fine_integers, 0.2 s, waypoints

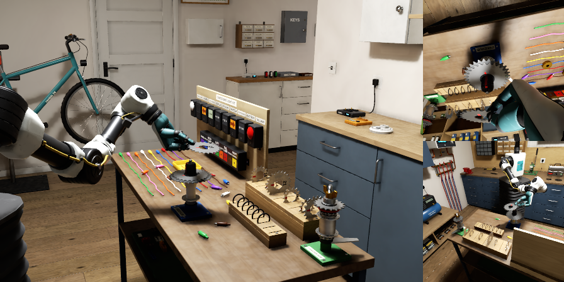R 557 -435 224, -15 -98 -15, 34 10 -94, 0, tips 14 40 124, 17 50 125, 6 45 63, -10 43 56, -22 42 51. Base. Camera -719 -766 581, 95 20 -25, 20 -98 1
55663,-43521,22393,5408,22367,-19638,0,1423,4047,12390,1730,5033,12535,629,4487,6303,-1031,4280,5564,-2179,4189,5072,0,0,0

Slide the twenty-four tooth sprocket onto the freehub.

55311,-39838,20815,4339,21935,-21370,65,1988,6654,11186,2180,2437,11224,631,4491,6298,-1056,4269,5565,-2113,4126,5112,-18,34,2
